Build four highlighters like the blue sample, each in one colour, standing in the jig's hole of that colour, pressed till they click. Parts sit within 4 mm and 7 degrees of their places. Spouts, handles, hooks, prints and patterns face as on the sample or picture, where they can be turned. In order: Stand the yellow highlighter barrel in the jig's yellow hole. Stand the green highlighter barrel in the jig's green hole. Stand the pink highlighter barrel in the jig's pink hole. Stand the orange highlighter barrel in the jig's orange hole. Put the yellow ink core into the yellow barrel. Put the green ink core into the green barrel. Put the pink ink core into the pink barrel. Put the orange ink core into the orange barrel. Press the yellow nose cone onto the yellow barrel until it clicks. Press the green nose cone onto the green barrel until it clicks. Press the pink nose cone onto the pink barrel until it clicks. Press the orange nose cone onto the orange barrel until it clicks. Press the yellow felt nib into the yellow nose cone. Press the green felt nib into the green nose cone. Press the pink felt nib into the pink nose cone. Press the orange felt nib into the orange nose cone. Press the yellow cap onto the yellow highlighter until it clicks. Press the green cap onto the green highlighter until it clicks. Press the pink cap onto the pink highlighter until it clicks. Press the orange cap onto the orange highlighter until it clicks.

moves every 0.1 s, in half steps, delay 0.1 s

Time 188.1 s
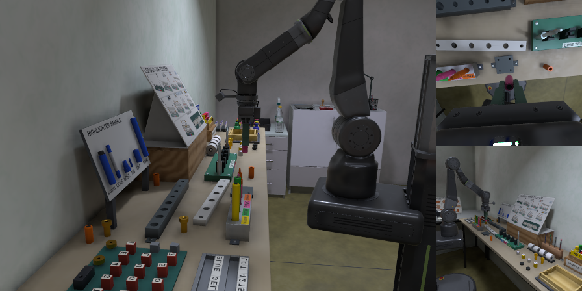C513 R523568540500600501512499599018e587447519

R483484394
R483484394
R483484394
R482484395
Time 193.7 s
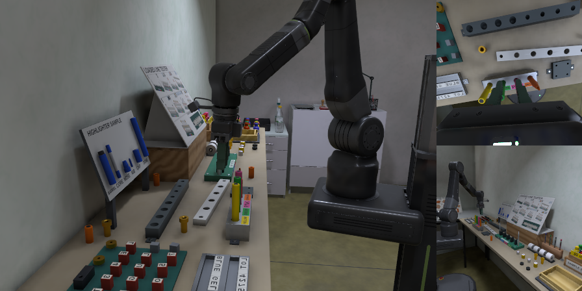C513 R501571485494600504522498598028e573451502

R400506466505522513500
R400506464505522513500
R400506464505520513500
R402504465507520515500
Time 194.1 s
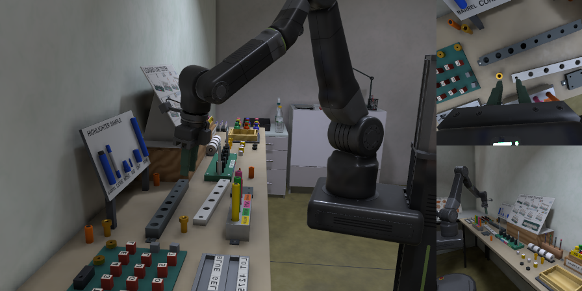C513 R479572477486599510539496592028e559458493

R402504465507522515500
R402504465505522513500
R402504465505522513500
R403504467505522513500
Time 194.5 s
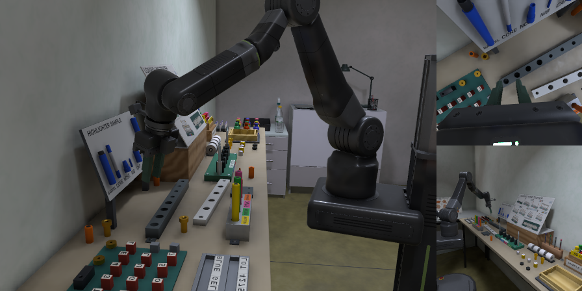C513 R456574469479596518554496584028e545468485

R404504465507520515500
R404506465507520515500
R404514465505522513500
R413526469505520513500
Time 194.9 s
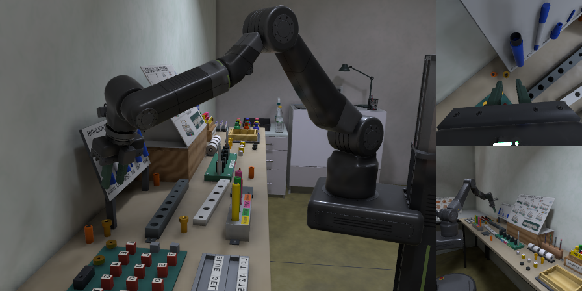C513 R434575461474593527567498574028e532484476

R439548477505512509500
R466566486
R486558495
R497538500
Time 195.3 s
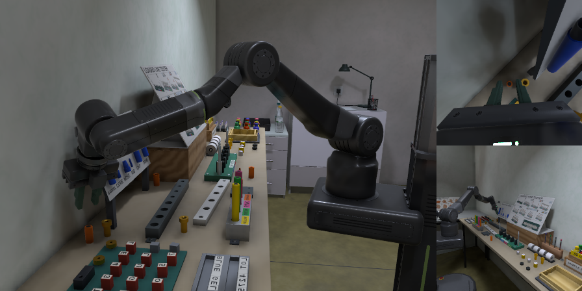C513 R422589456472591531573499568028e520505469

R503518500
hold
hold
hold
hold
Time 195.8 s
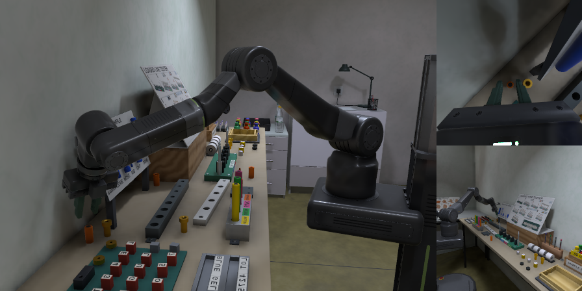C513 R422591456471591531573500568028e519506469

hold
R504496502
hold
R503496500
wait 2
R504512502
